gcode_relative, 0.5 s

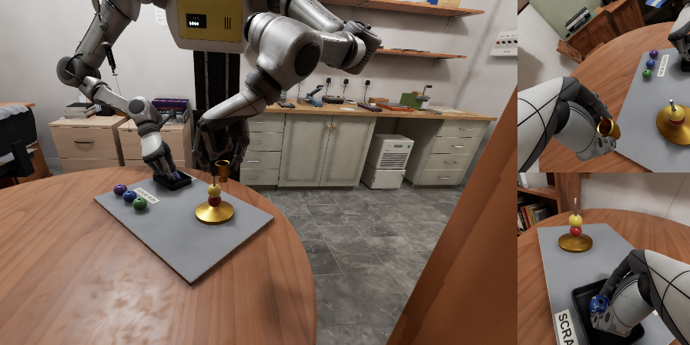R 376 -97 43, -3 42 -91, 100 8 0, 17, tips 15 27 134, 16 71 136, 7 48 68, -11 47 60. L 656 85 206, 0 0 -100, -14 99 0, 22, tips 15 -31 134, 25 -70 135, 7 -68 136, -11 -47 60. Base. Camera 1071 120 392, -90 8 -43, 5 100 6

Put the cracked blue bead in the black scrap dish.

T1 G91 G1 X-1.4 Y0.8 Z-4.2 A0.0 B0.1 C-0.5 S18.9
T1 M100 (thumb) -1.2 -15.3 3.2
T1 M100 (index) -1.8 14.6 3.9
T2 G91 G1 X0.0 Y0.0 Z0.0 A0.0 B0.0 C0.0 S6.6
T2 M100 (thumb) 0.0 0.9 -0.8
